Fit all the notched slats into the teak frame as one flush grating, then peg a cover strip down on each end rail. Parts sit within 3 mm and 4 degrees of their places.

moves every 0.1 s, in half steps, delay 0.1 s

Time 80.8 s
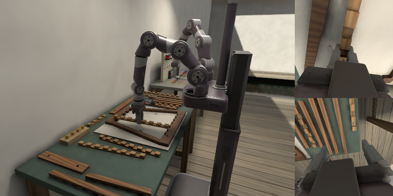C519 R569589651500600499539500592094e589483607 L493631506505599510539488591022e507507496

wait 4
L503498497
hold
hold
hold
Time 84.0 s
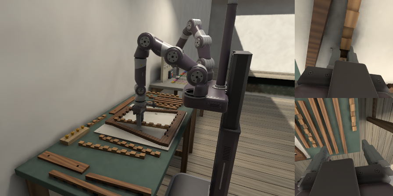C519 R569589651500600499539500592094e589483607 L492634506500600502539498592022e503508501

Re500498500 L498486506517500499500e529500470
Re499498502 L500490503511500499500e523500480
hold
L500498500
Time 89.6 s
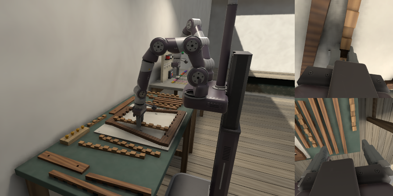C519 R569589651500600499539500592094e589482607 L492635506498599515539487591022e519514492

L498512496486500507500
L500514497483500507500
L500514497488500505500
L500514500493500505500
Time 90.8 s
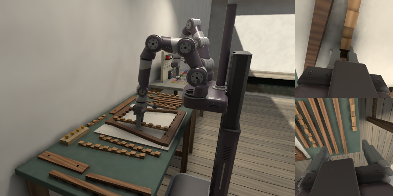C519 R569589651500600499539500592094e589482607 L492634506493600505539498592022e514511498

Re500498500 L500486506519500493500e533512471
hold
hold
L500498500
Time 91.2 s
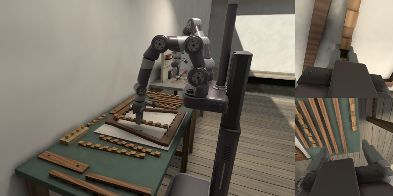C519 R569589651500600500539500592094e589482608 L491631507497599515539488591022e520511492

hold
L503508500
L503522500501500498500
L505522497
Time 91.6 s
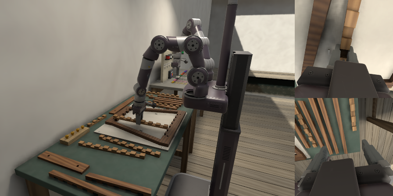C519 R569589651500600499539500592094e589482608 L491633507498599515539488591022e520512493

L511512494
L509504489
L500504487
L498506490493500502500
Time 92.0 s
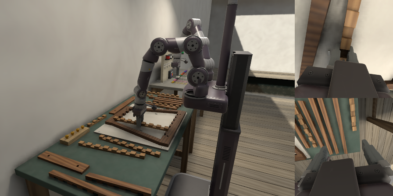C519 R569589651500600499539500592094e589482608 L492635506498599515538487591022e519514492

L500510494488500505500
L501514496485500505500
L500516497486500507500
L501516498
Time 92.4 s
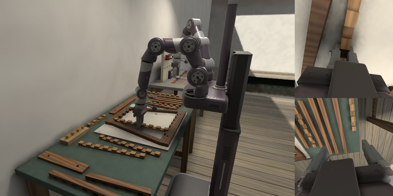C519 R569589652500600499539501592094e589482608 L492638506495600506539496592022e516514495

L501512498497500503500
L503508500
hold
hold
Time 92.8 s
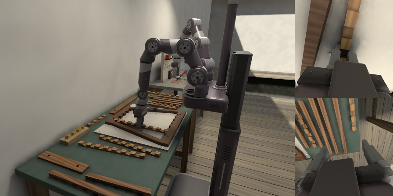C519 R569589651500600499539500592094e589482608 L492639506492600503539500592022e512515499

L501480498
L501454498
L499454502508500497500
Re500498500 L499474507519500493500e547502464
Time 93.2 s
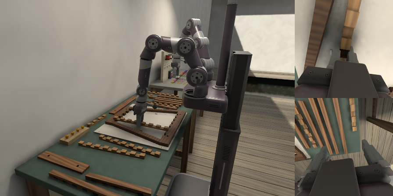C519 R569589651500600499539500592094e589482608 L492633506493600504539499592022e514510498

Re497500503 L498486509521500491500e536514468
L498492506511500496500e515508486
hold
hold
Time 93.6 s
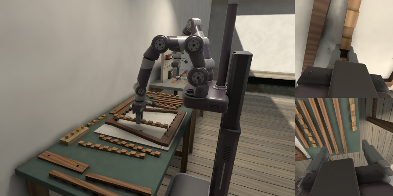C519 R569589651500600499539500592094e589481608 L491631507498599515539488591022e520511493

hold
L504510495
L504524493501500498500
L507522492
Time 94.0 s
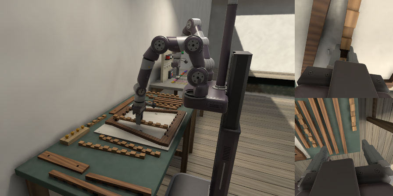C519 R569589651500600499539500592094e589481608 L491633507498599514539488591022e520512493

L508510494
L504504493
L502506491
L502510491492500503500
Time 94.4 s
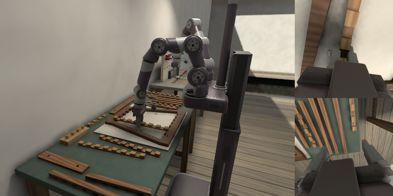C519 R569589651500600499539501592094e589481608 L492635506498599515539487591022e520514492

L502516494485500505500
L500516497483500507500
L498514499489500506500
L500510500
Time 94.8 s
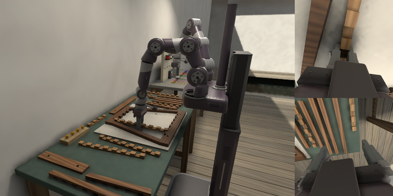C519 R569589651500600499539500592094e589482608 L492638506494600505539497592022e516515496

L501504498499500502500
hold
hold
hold
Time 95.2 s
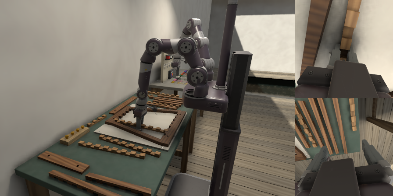C519 R569589651500600499539500592094e589481608 L492639506493600504539499592022e514515498

L504502498500500500510
L504502498500500500507
hold
L503502497501500498500
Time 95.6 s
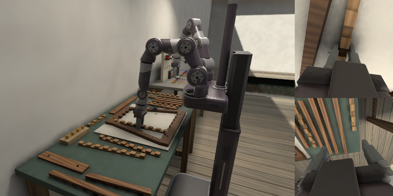C519 R569589651500600499539500592094e589481608 L492639506492600504539500592029e514515498

hold
L501502498
hold
hold
L501492498
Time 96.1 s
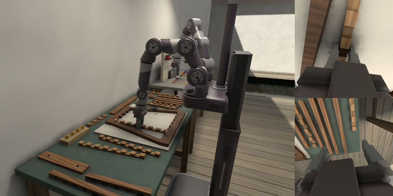C519 R569589651500600499539500592094e589482608 L492639506493600504539499592029e513515498

L503478497
L498452493
L497436482500500500505
L488446453500502497500
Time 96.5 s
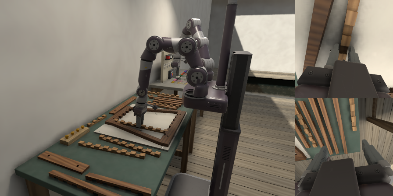C519 R569589651500600499539500592094e589481608 L492634505493600504539499592029e515510497

L479466424498504496500
L472484401498504496500
L469494389497504495500
L469500386495504496500
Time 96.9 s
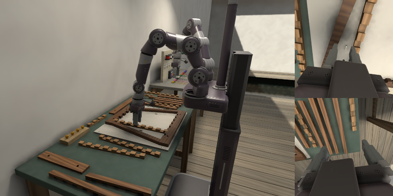C519 R569589651500600499539501592094e589482608 L487626491495600504541499591034e516504486

L471502387495504496500
L472506391495504496500
L476512400495504496500
L480510425
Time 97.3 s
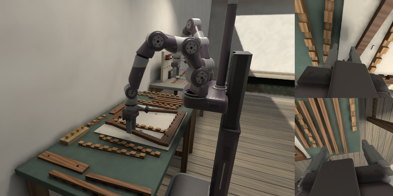C519 R569589651500600499539500592094e589481608 L480626468499600502544499590034e513508472

L490506457496502499500
L496502480
hold
hold
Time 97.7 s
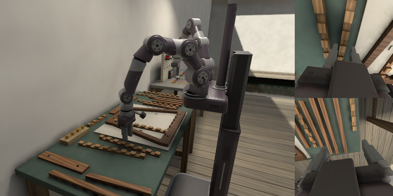C519 R569589651500600499539500592094e589482608 L477628457500600500545500589034e511511466

hold
L503520500
L503542500
L503554500
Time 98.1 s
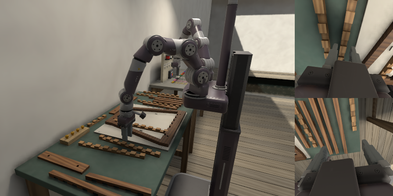C519 R569589651500600499539500592094e589481608 L477630457500600500545500589034e510512466

L503552500
L503538500
L503520500
L503506500
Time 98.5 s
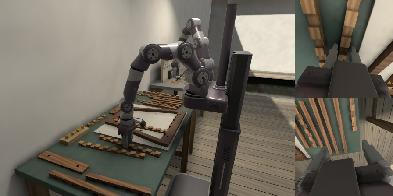C519 R569589651500600499539500592094e589481608 L477641457500600500545500589034e506522465

hold
L501498498
L501500498500500500466
hold
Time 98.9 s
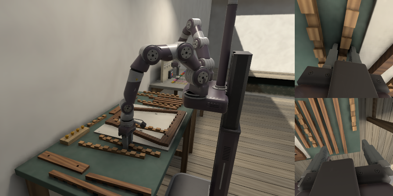C519 R569589651500600499539500592094e589481608 L477642457500600500545500589033e506522465

hold
hold
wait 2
L503486500
L502470501
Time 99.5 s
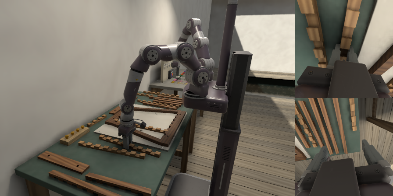C519 R569589651500600499539500592094e589481608 L478642457500600500545500589022e506522465

L504446511
L511430528499498502500
L521432561
L531448593496498502500
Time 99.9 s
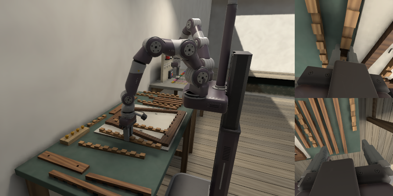C519 R569589651500600500539500592094e589481608 L479630461499600499544502590022e510513468

L536472608494498500500
L537488614496496502500
L538498615496496502500
L540500616496498502500
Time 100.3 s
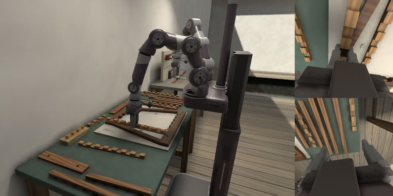C519 R569589651500600500539500592094e589482608 L487625488497600493542507591022e517504488

L540500616496498502500
L538502612496498502500
L533514597497498503500
L527528576499498502500
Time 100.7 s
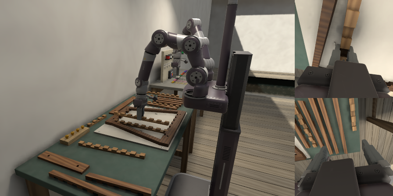C519 R569589651500600500539500592094e589481608 L494625509495599489540512591022e522505501

L516528543
L505520515
L502512501
L503504497
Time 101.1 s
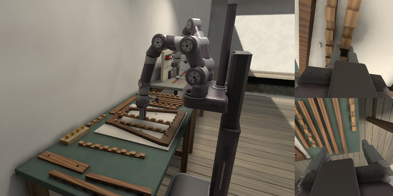C519 R569589651500600499539500592094e589481608 L496631517495599489539512591022e523510509

hold
hold
L501508498
L503518497
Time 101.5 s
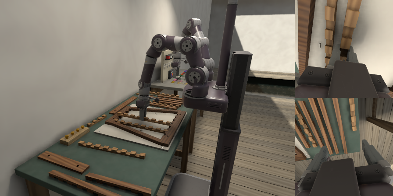C519 R569589651500600499539500592094e589481608 L496631517495599489539512591022e522510509

L505516497
L507506498
L507502501
L506502505
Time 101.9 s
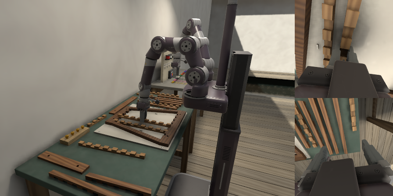C519 R569589651500600499539500592094e589481608 L497634517495599489540512591022e522512510

L506506502508498497500
L504510501515500495500
L503516500517500493500
L503516500512500495500
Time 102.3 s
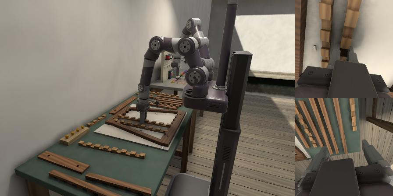C519 R569589651500600500539500592094e589481608 L497636517498600496539504592022e519513509

L501514498
L503510497
hold
hold
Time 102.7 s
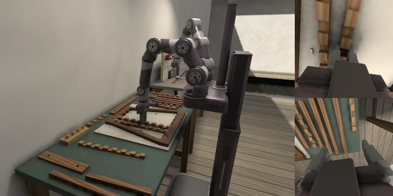C519 R569589651500600499539500592094e589481608 L497639517499600500539500592022e515515508

L501500498
hold
L501500498500500500510
L501498498501500498507
L501498498
